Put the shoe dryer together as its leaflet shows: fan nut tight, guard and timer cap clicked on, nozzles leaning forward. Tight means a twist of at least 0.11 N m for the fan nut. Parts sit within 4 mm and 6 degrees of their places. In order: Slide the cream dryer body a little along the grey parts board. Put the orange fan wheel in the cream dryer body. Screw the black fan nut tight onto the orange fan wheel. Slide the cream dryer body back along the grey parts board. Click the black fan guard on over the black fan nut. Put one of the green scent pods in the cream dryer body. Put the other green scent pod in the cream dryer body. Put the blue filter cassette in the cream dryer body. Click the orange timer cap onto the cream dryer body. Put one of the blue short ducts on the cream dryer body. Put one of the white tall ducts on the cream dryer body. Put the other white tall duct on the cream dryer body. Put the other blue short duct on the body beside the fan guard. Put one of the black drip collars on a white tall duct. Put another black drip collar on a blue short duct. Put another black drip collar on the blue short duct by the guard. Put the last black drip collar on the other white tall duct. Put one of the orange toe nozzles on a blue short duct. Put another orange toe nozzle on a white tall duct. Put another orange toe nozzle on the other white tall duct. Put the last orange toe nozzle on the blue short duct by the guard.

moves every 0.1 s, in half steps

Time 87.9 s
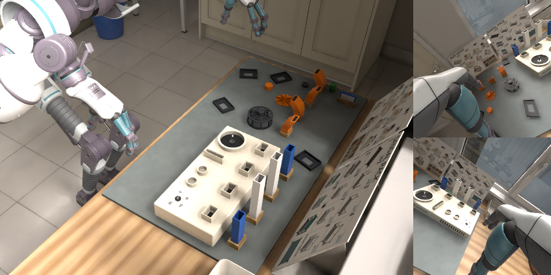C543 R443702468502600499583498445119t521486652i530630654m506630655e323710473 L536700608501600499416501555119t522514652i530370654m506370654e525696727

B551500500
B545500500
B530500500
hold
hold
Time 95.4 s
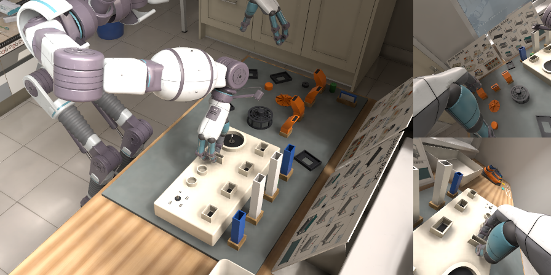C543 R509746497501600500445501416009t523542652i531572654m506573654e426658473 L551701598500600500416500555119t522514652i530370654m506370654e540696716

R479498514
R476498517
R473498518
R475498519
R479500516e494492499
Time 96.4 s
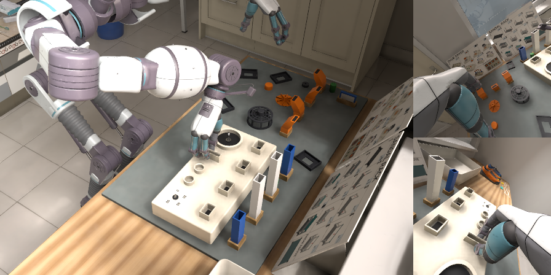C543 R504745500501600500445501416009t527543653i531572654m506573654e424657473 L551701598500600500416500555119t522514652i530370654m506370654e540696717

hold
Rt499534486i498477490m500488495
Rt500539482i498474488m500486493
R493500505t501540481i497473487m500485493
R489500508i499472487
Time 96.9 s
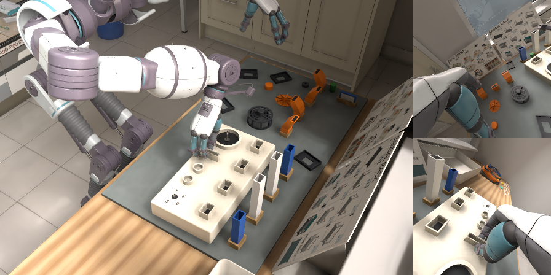C543 R503745500501600500446501416008t526543652i528572654m505573654e424657473 L551701598500600500416500555119t522514652i530370654m506370654e540696717

R486500511
R484500510
R480500513
R478500513
R477500515
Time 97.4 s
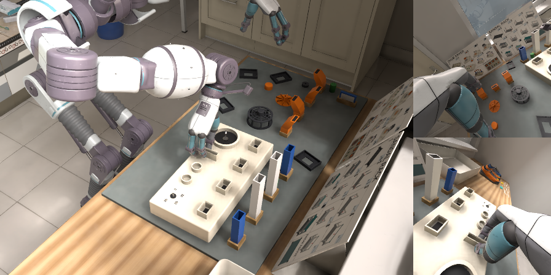C543 R502745501502600500446501416008t526543653i528572654m505573654e423657472 L551701598500600500416500555119t522514652i530370654m506370654e540696717

R479500516
R480500513
R483500512
R489500508
R494500504
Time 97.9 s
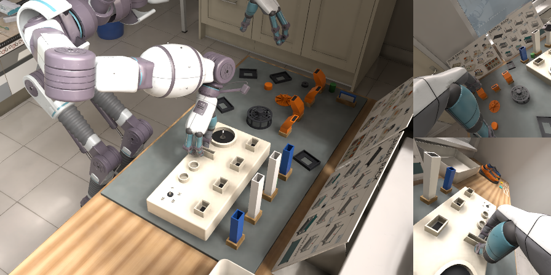C543 R500745503501600500446501416008t526543653i528572654m505573654e422657472 L551701598500600500416500555119t522514652i530370654m506370654e540696717

hold
R496500503
hold
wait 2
Li501500500
Li502500500m502500500
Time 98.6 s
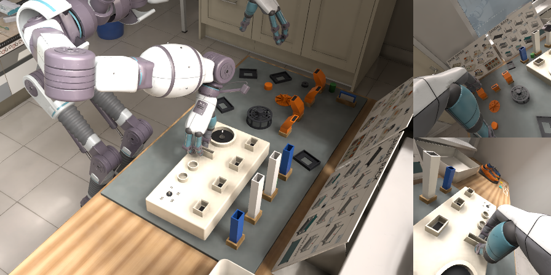C543 R499745503501600500446501416008t525543653i528572654m505573654e422657472 L550700598500600500416500555119t522514652i530370654m506370654e540696717

Li503500500m503500500
hold
hold
Li501500500
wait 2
R500498500t501521493i501486495m501492497 L510496498t500497501i500506501m500503500
Rt501500500i500499500m500499500 L521492493t500494501i500510501m500507500
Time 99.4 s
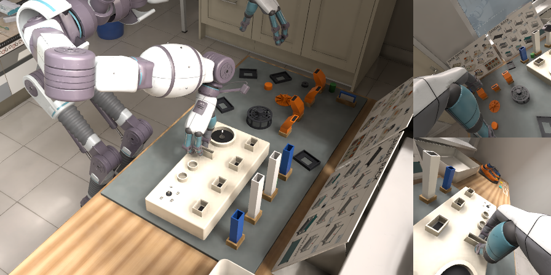C543 R499745503501600500446501416008t525543653i528572654m505573654e422657472 L551700598500600500416500555119t522513652i533372654m509370654e540696716

R500498500t500499500i500501500m500501500 L536502487t500490501i500512500m500510500
L548520484t500489501i500510500m500511500
Rt500500499i500501499m500501499 L558544482t500489500i500510500m500511500
L563562482t500490500i500510500m500511500
Rt500497500i499505500m500505500 L558578482t500489500i500511500m500511500
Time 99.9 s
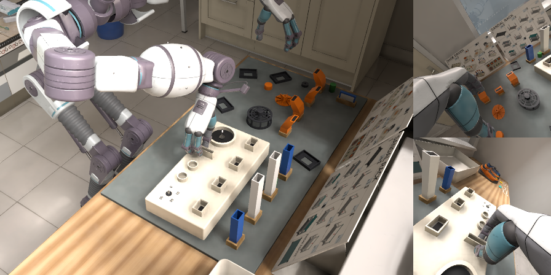C543 R499745503501600500445501416014t526540653i528574654m505575654e422657472 L564707594500600500416500555088t522497653i533390655m509387654e541700714

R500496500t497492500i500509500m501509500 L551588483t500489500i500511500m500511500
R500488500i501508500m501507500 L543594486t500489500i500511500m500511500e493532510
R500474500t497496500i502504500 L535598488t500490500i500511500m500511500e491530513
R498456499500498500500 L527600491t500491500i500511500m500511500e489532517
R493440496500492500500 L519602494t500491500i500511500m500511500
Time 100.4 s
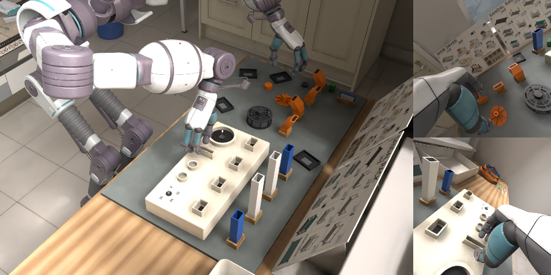C543 R499740503501600500446501416029t522533653i529582654m506583654e421655472 L574731590500600500416500555055t522482653i533408655m509404654e540708715

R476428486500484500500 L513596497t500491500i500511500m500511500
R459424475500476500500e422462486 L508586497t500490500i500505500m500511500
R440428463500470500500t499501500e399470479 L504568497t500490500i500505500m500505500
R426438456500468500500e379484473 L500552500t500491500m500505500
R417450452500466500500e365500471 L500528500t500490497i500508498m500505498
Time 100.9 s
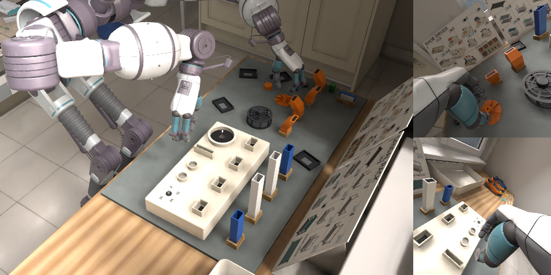C543 R488722496501600500465501406028t522534653i529582654m506583654e399647468 L577751590500600500416500555029t522468654i533419655m509417655e538715717

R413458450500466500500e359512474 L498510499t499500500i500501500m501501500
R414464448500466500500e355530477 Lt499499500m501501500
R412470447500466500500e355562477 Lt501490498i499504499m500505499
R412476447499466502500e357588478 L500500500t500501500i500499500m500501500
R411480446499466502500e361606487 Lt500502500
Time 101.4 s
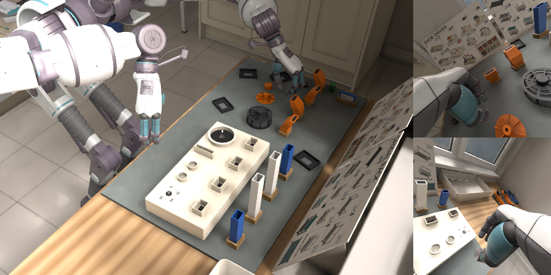C543 R467713484502600500493500400028t521534653i529582654m506583654e362659461 L577753590500600500416500555016t522459652i533423654m509422653e537716718

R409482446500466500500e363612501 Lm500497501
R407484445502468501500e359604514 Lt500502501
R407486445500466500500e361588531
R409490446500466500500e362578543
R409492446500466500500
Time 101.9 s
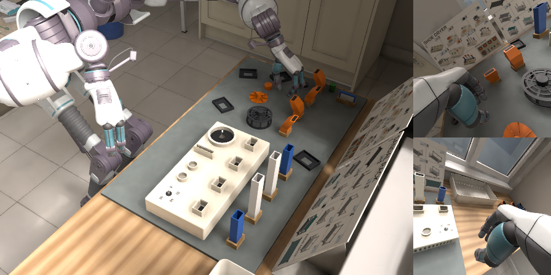C543 R441709468501600500527500404028t521534653i529582654m506583654e325684466 L577753589500600500416500555024t521465653i533420654m509420654e537716718

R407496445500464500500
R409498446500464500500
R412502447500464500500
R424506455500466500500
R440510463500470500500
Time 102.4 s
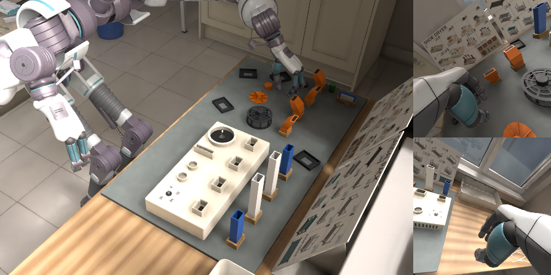C543 R420708456501600500553500415028t521534653i529582654m506583654e297699484 L577753589500600500416500555024t521464653i533420654m509420654e537716718

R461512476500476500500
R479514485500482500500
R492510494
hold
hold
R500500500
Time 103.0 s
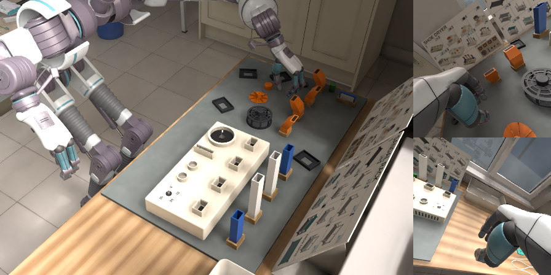C543 R413711451501600500566499425028t521534653i529582654m506583654e291702490 L577753589500600500416500555024t521464653i533420654m509420654e537716718

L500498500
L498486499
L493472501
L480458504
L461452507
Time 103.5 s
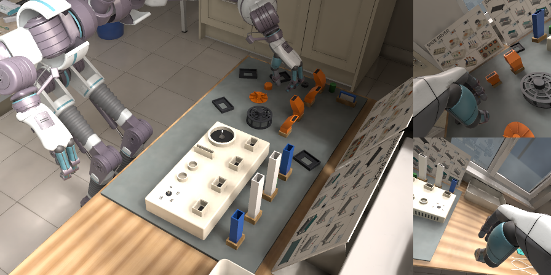C543 R413711451501600500566499425028t521534653i529582654m506583654e291702490 L574746590500600500416500555024t521464653i533420654m509420654e538714718

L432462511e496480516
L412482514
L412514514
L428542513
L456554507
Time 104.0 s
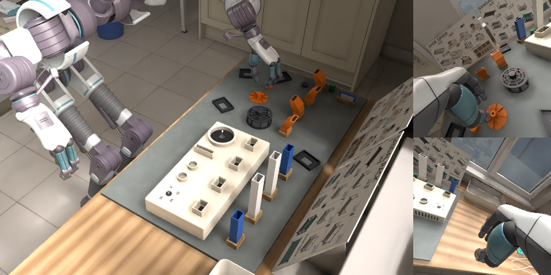C543 R412711451501600500566499425028t521534653i529582654m506583654e291702490 L556746593501600500416501555024t521464653i533420654m509420654e536713722

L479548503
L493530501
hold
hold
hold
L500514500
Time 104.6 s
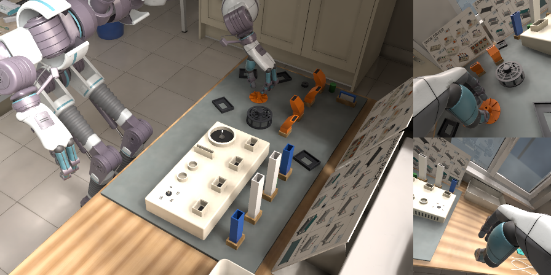C543 R413711451501600500566499425028t521534653i529582654m506583654e291702490 L553753593500600500416500555024t521464653i533420654m509420654e534715723

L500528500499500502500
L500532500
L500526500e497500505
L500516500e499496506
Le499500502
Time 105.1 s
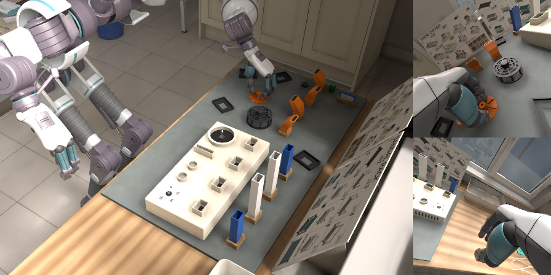C543 R413711451501600500566499425028t521534653i529582654m506583654e291702490 L553759593500600499416500555024t521464653i533420654m509420654e534716724

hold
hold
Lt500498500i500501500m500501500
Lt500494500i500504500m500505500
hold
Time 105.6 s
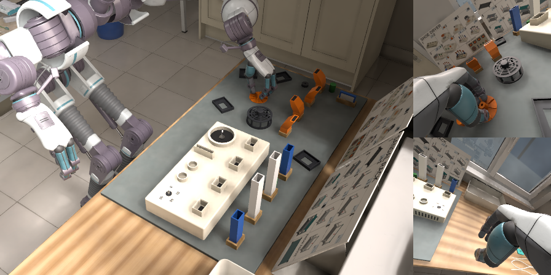C543 R413711451501600500566499425028t521534653i529582654m506583654e291702490 L553759593500600499416500555018t521461653i533422654m509422654e534717724

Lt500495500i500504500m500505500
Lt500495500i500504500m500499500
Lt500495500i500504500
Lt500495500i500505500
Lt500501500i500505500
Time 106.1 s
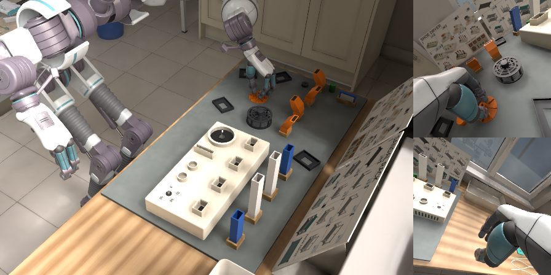C543 R413711451501600500566499425028t521534653i529582654m506583654e291702490 L553759593500600499416500555011t521456654i534427655m509422654e534717724

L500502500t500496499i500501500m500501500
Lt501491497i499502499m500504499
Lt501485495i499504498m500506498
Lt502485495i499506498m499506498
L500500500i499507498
